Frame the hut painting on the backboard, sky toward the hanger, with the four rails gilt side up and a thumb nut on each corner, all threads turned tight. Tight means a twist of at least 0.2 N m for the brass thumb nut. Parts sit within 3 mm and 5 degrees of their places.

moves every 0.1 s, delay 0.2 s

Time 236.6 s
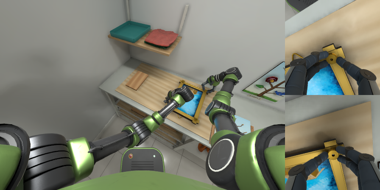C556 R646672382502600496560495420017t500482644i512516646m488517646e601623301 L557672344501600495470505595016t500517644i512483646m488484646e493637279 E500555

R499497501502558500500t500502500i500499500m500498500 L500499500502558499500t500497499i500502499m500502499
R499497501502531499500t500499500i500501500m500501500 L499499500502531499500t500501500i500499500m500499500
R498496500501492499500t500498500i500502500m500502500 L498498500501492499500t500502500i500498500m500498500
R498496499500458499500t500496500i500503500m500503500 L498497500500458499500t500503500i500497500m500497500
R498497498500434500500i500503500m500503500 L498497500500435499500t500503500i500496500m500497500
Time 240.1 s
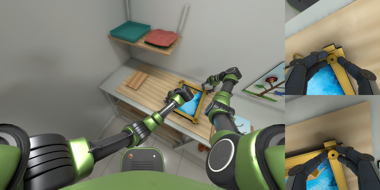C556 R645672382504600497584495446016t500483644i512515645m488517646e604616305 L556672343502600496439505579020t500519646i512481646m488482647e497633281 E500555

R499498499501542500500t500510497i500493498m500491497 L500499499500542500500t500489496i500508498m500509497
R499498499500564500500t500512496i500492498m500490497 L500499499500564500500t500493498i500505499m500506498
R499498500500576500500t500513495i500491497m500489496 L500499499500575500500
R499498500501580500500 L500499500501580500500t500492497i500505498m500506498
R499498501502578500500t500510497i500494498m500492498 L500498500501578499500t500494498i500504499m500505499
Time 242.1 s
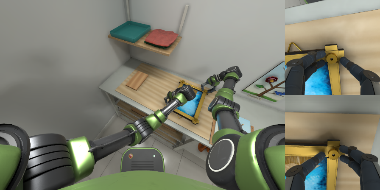C555 R645672382503600499591497458031t500475645i512524647m488523646e606613307 L556672344502600497429504570032t500525645i512476646m488476647e499631282 E500555

R499498498500501500500t500505500i500494500m500496500 L499499499500501500500m500505500
R499498497t500505500i500494500 L498499498t500496500i500504500m500505500
R498498497500502500500t500504500i500496500m500496501 L498499498500502500500t500496500i500504500m500504500
R498499497500506500500t500501500i500499500m500499501 L498499498500506500500t500498500i500502500
R499499499500525500500t500505498i500496498m500497499 L499499499500525500500t500491497i500507498m500507498
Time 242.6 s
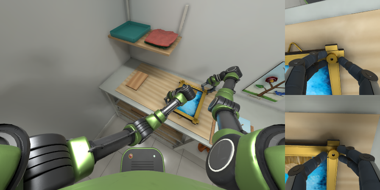C555 R645672382503600499590497457021t500480646i512518647m488520646e605613307 L556672343502600497430504571022t500520645i512481646m488481647e498632282 E500555

R499499499500546499500t500508497i500493498m500495498 L500500500500546500500t500489496i500508498m500509497
R500499500500565499500t500504499i500496499m500498499 L500500500500565499500t500495498i500504499m500505498
R499498500500575500500t500505499i500496499m500498499 L500499500500575499500t500495498i500504499m500505498
R499498500501580500500t500506498m500497499 L500499500501579499500t500494498i500505498
R499498501502577500500t500505498 L500499500502577499500t500495499i500504499m500504499
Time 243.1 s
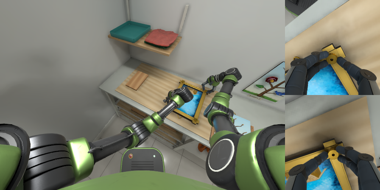C555 R645672382502600496552495415018t500482645i512516646m488518646e600624301 L556672343500600494480505598017t500518644i512483646m488484646e493638279 E500555

R499498501502558499500t500502500i500499500m500499500 L499499500502558499500t500498500i500501500m500501500
R499498500502531499500t500499500i500501500m500501500 L499498500502531499500t500501500i500499500m500499500
R498497499501492499500t500497500i500502500m500503500 L498498500501492499500t500502500i500498500m500498500
R498497499500458500500t500496500i500503500m500504500 L498497500500458500500t500503500i500497500m500497500
R498497498500434500500t500495500i500504500m500505500 L498497499500434500500t500504500i500496500m500496500
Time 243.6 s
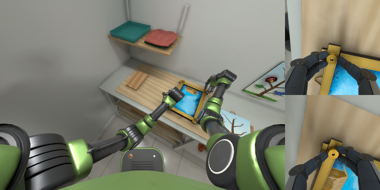C555 R645672382500600496489496401021t500480645i512518647m488519646e594631297 L557672344497600497544504590020t500519645i512482646m488482647e486642277 E500555

R499497498500423500500t500503500i500497499m500496500 L499498499500423500500t500497500i500502500m500502500
R499498498501419501500t500504499m500497500 L499499499501419500500t500493498i500506498m500506498
R498499498502422501500t500511497i500490497m500492498 L498500499502422501500t500498500i500502500m500503500
R497499499502443502500t500501500i500500501m500499500 L498500499502443501500t500496499i500502500m500503499
R497499498501472501500t500507498i500496499m500496499 L498499499502472501500t500488496i500507498m500509497
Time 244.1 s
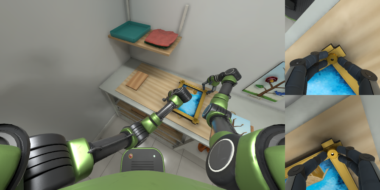C555 R645672382504600497574495433019t500481645i512516646m488518646e603620303 L556672343502600495453506588019t500519645i512483645m488483646e495635280 E500555

R498498499501510501500t500513495i500491496m500491497 L499499500501510501500t500482492i500514495m500515494
R499498500500542500500i500489496 L500499500500542500500t500485493i500512495m500513495
R499498500500564500500t500509497i500492497m500494498 L500499500500564500500t500486495i500512496m500513496
R499498500500576500500t500509497m500493498 L500499500500575500500t500487495i500511496m500512496
R499498500501580500500t500511496i500491497m500492497 L500498500501579499500
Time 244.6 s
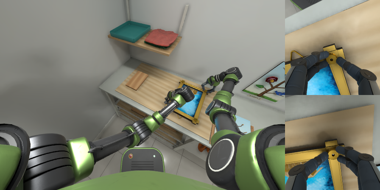C556 R645672382503600497569496428016t500483644i512515646m488517646e602621302 L556672343501600495461505592016t500517644i512484645m488484646e494636279 E500555

R499498501502578500500t500509497i500493498m500493498 L500498500501577499500t500490496i500508497m500509497
R499498501502559499500t500503499i500498499m500498499 L500498500502558499500t500497499i500503499m500503499
R498498501502532499500t500499500i500501500m500501500 L500498500502531499500t500501500i500499500m500499500
R498497500502493499500t500498500i500502500m500502500 L499497500501491499500t500502500i500498500m500498500
R498496500501459500500t500497500i500503500m500503500 L498497500500458500500t500503500i500497500m500497500
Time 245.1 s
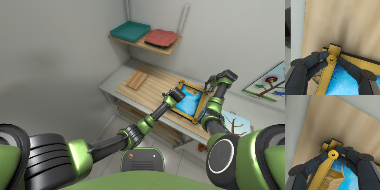C555 R646672382499600495488495401019t500482644i512517646m488518646e594631297 L557672343497600497546504589018t500518644i512483646m488483646e486642277 E500555

R498496499501435500500t500497500i500503500m500504500 L498497500500434500500t500503500i500497500m500497500
R498497499501424500500t500497500m500503500 L498498499501423500500
R499498499501420500500i500503500m500502500 L499499499501419500500i500497500m500497500
R499499498502422501500t500498500i500503500m500502500 L498500499502422501500t500502501m500497500
R498498499502442501500t500498501m500502501 L498500500502442501500t500503501i500498500
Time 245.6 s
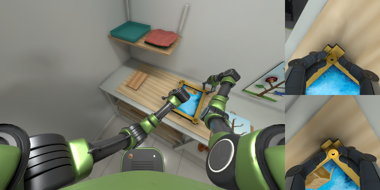C555 R645672382503600496558495419027t500477645i512521646m488522646e601623301 L556672343501600495473505596026t500522644i512479646m488479646e493637279 E500555

R497498499501465502500 L498499500502466501500i500498501
R497498499501485501500 Lm500499500
Ri500501500 L499499499500495500500
hold
hold
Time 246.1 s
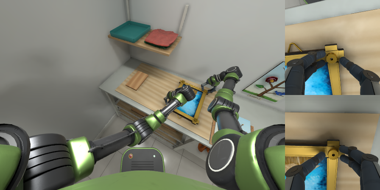C555 R645672382503600499591497458031t500475646i512523646m488524647e605614306 L556672343502600497429504571031t500524645i512476647m488477646e498632282 E500555

L499499499
hold
hold
R499498498500501500500t500505500i500496500m500495500 L499499499500501500500t500496500i500506499m500504500
L499499499i500506499
R499498498500502500500t500505500i500496500m500495500 L499499499500502500500t500496500i500505500m500504500
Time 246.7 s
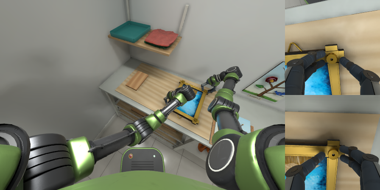C555 R645672382503600499591497458030t500476646i512523646m488523647e605613306 L556672343502600497429504570030t500524645i512477647m488477646e498632282 E500555

R499499499500506500500t500504500i500496500m500496500 L499499499500506500500t500496500i500504500m500504500
R499499499500525500500t500502500i500499500m500499500 L499499499500525500500i500502500m500502500
R499499500500546499500t500507497i500496499m500494498 L499500499500546500500t500492497i500506498m500506498
R499499500500565499500t500508497i500495499 L499500500500565499500t500491496i500507497m500507497
R499498500500575500500t500505498i500498499m500496499 L500499500500575499500t500494497i500505498m500504498
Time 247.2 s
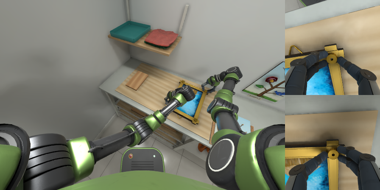C556 R645672382503600497575496434018t500482645i512518646m488517646e604618304 L556672343501600495452505588018t500518645i512483646m488483646e496634281 E500555

R500498501501579500500t500505498i500498499 L500498500501579499500t500494498m500504499
R500498501502577500500t500504499 L500498500502577499500
R499497501502558500500t500501500i500499500m500499500 L500498500502558499500t500498500i500501500m500501500
R499497500502531500500t500499500i500501500m500501500 L499498500502531499500t500501500i500499500m500499500
R498497500501492500500t500498500i500502500m500502500 L499497500501492499500t500502500i500498500m500498500
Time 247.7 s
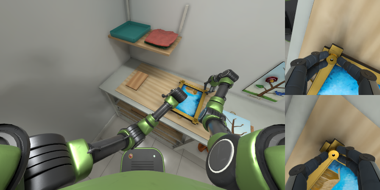C555 R646672382500600496495495400018t500482645i512518646m488518647e595631297 L556672343497600496538505592018t500518644i512483646m488483646e487642277 E500555

R498497499500458500500t500496500i500503500m500503500 L498497500500458499500t500503500i500497500m500497500
R498497498500434500500t500495500i500504500m500504499 L498497499500434500500t500503500i500496500m500497500
R498497498501423500500t500502501i500497501m500497500 L498498499500423500500t500498501i500502501m500503501
R498498498501419501500t500506499i500496500m500495499 L499499499501419500500t500497500i500503500m500503500
R498499498502422501500t500502500i500498500m500498500 L498500499502422501500t500488496i500510497m500510497
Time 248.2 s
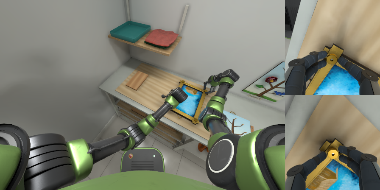C555 R645672382502600495539495408026t500478645i512521646m488521646e599626300 L556672343500600495494505600024t500521645i512480646m488480646e491639278 E500555

R497499499501443501500t500504498i500497499m500498499 L498500499502443501500t500498499i500502499m500502499
R497498498501472501500t500509497i500494498m500494498 L499499499501472501500t500492497i500506498m500507498
R498498499501510501500t500514495i500491497m500491497 L499499500501510500500t500485494i500511496m500513496
R499498500500542500500t500509497i500494498m500493498 L500499500500542500500t500484493i500513495m500514495
R499498500500564500500t500509497i500493498m500492498 L500500500500564500500t500485494i500512496
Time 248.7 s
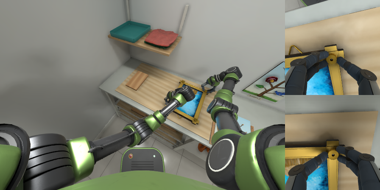C556 R645672381503600498587496450017t500483644i512516646m488517646e604615305 L556672343502600496435504576016t500517644i512484646m488484646e497633281 E500555

R499498500500575500500t500510497 L500500500500575500500t500487495i500511496m500512496
R499498500501580500500t500511496i500492497m500491497 L500500500501580500500i500510497m500511496
R499498501502578500500t500509497i500494498m500493498 L500500500501577499500t500491497i500507498m500508497
R499498501502559499500t500503499i500498499m500498499 L500500500502558499500t500497499i500502499m500503499
R498497501502532499500t500499500i500501500m500501500 L500499500502531498500t500501500i500499500m500499500
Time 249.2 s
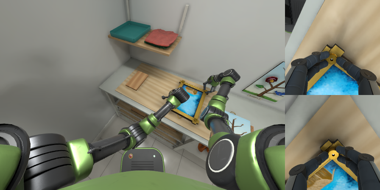C555 R646672382500600495513495401017t500483645i512516646m488517646e596629298 L556672343497600495522506597015t500517644i512485645m488484646e488641278 E500555

R498497500502493499500t500498500i500502500m500502500 L499498500501492499500t500502500i500498500m500498500
R498496499501459500500t500497500i500503500m500503500 L498498499500458499500t500503500i500497500m500497500
R499496499501435500500t500496500i500503500m500504500 L498498499500435500500t500503500i500497500m500497500
R499497499501423500500i500503500 L499498499501423500500
R498498499501419500500t500497500 L499499499501419500500
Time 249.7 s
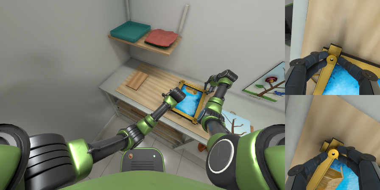C555 R646672382501600495519495402024t500479645i512520646m488521646e597629298 L556672343499600495515505599023t500521644i512481646m488480646e489641278 E500555

R498499498501422501500t500498500i500502500m500502500 L498500499502422501500t500501500i500497500m500498500
R497499499501442502500t500498500i500502500 L498500499502442501500t500502501m500498501
R497498499501466502500 L498499500t500503501i500497500m500498500
Li500498501m500498500
R498498498 L499498499500495500500
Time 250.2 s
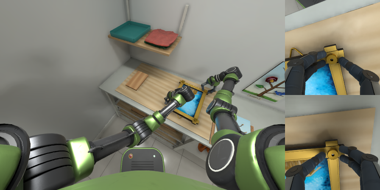C556 R645672381503600498589497456031t500476645i512523646m488524646e605614306 L556672343502600497431504572029t500524645i512477646m488477646e497633281 E500555

hold
hold
hold
Rt500503500i500497500m500496500 L499500499500501500500t500497500i500504500m500504500
R499499498500501500500i500496500 Lt500496500i500505500
R499498498500502500500t500504500i500496500m500496500 L499499499500502500500i500505500m500504500
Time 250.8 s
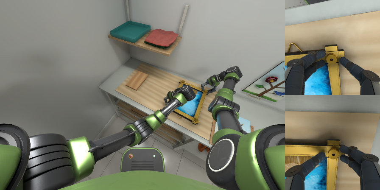C555 R645672381503600498590497458031t500476645i512524646m488524646e606613306 L556672343502600497429504570031t500524645i512476647m488476646e498632282 E500555

R499498498500506499500t500504500i500496500m500496500 L500499499500506500500t500496500i500505500m500504500
R499499499500525499500i500496500m500496500 L500499500500525500500t500499500i500502500m500501500
R499499500500546499500t500501500i500499500m500498500 L500500500500546499500t500492497i500507497m500506498
R499499500500565500500t500508497i500494498m500493498 L500500500500565499500t500488495i500510496m500509497
R499498501501575500500t500516494i500489496m500488496 L500499500500575499500t500494498i500506498m500504499
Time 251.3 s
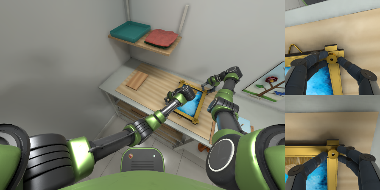C555 R645672381503600498584496446020t500480645i512518646m488518646e604618304 L556672343502600496439504579021t500519645i512482647m488481646e496634281 E500555

R499498501501579500500t500516493i500489496m500487495 L500498500501579499500t500492498i500507498m500505499
R500498501502577500500t500511496i500493498m500491497 L500498500502577499500t500493498i500506498m500504499
R499497501502558499500t500503499i500498499m500497499 L499498500502558499500t500497499i500502499m500501499
R499497501502531499500t500498500i500501500m500501500 L499498500502531499500t500501500i500499500m500499500
R498497500501492499500t500497500i500502500m500502500 L498497500501492500500t500502500i500498500m500498500
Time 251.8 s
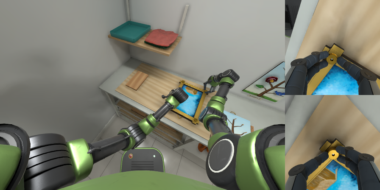C555 R646672382500600495503495400016t500483644i512516646m488517646e595631297 L556672343498600495531505595017t500518644i512483646m488484646e487642277 E500555

R498496499501458500500t500496500i500503500m500503500 L498497500500458500500t500503500i500497500m500497500
R498496498500434500500t500496501i500503500m500503500 L498497499500434500500t500503500i500497500
R498497498500423501500t500502501i500501500m500497500 L499498499500423500500t500498501i500502501m500502501
R498499498501419501500t500502501i500501501 L499499499501419500500t500497500i500504500m500502500
R498500498501422501500t500504501i500501501 L498500499502422501500t500488496i500510497m500509497
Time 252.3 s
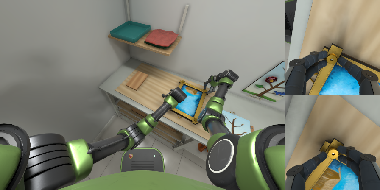C555 R646672382502600495529495404025t500478645i512520646m488521647e599626300 L556672343499600495505505600024t500521645i512480646m488480646e491639278 E500555

R497499498502443502500t500502499i500498499m500498499 L498500499502443501500t500481491i500515493m500515494
R497498499501472501500t500509497i500492498m500494498 L498499499502472501500t500483492i500513494m500513495
R498498499501510501500t500514494i500488496m500489496 L499499500501510500500t500484494i500512496
R499498500500542500500t500508496i500494498m500493497 L500499500500542500500
R500498501500564500500t500508497i500494498m500491497 L500500500500564500500i500513496m500513496
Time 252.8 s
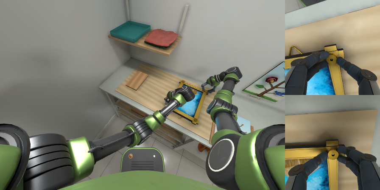C556 R645672381503600498588496452018t500482645i512517646m488517646e604616305 L556672343502600497433504574015t500517643i512485645m488484645e497633281 E500555

R500498501501575500500i500495499 L500500500500575500500t500487495i500514495m500511496
R500498501501579500500t500510497i500494499 L499503499501580500500t500492498i500510497m500508498
R499498501502577500500t500508498i500496499m500493498 L499503500501578500500
R499497501502558500500t500503499i500499499m500498499 L499503500501559499500t500497499i500505498m500503499
R499497501502531499500t500499500i500501500m500501500 L498503501501532499500t500506502i500497500m500495501
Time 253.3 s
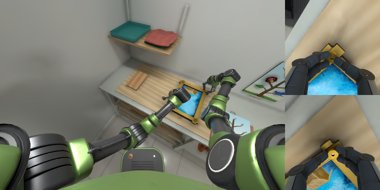C555 R646673382501600495522495403017t500482644i512516646m488516646e596629298 L557671344499600495511505599008t500512642i512486645m488487645e489641278 E500555

R498497500501491499500t500498500i500502500m500502500 L497502500501492500500t500513503i500491501m500490501
R498496500500458500500t500496500i500503500m500503500 L497501500500458500500t500515504i500490501m500489502
R498497499500434500500 L498501499500435500500t500514503i500492501m500490501
R499497498500423500500i500502500 L499498499501423500500t500507501i500496500m500496500
R498498498501419501500i500502500m500503500 L499499499501419500500t500501500i500499500m500499500
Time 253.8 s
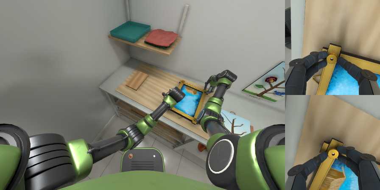C555 R646672382501600496509496401023t500479645i512519646m488519646e597629298 L556672343498600495524505597028t500523645i512478646m488478646e489640278 E500555

R498499498501422501500t500498500i500503500m500503500 L498500499502422501500t500498500m500501500
R497499498502442502500m500503500 L498500500502442501500
hold
R497498498501485501500t500499501i500501501 L498499500501485501500
Rt500499501
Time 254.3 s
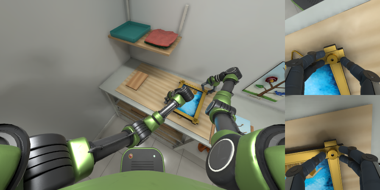C556 R645672381503600498589496454030t500476645i512523646m488523646e605615305 L556672343502600497432504573032t500525646i512476646m488476646e498632282 E500555

hold
hold
R498499499500501500500t500504500i500496500m500496500 L500499499500501500500t500495500i500504500m500504500
Rt500505500i500495500 L499499499500502499500i500505500
R498499499500502500500t500505500i500495500m500495500 L499499498t500495500m500504500
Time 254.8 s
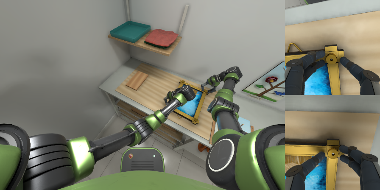C555 R645672381503600499591497458031t500475646i512523647m488524646e605614306 L556672343502600497429503570032t500525646i512476646m488476646e498632282 E500555

R499499499500506500500t500504500i500496500m500495500 L499499498500506499500t500496500i500505500m500504500
R499499500500525500500t500505498i500496499m500496499 L499500499500524500500t500497499i500501500m500501500
R499499500500546500500t500510496i500492497m500494498 L500500499500546500500t500491497i500506498m500506498
R499499500500565500500 L500500500500565500500t500487495i500509497m500509497
R499498500500575500500m500494498 L500499500500575500500t500489496i500507498m500507498
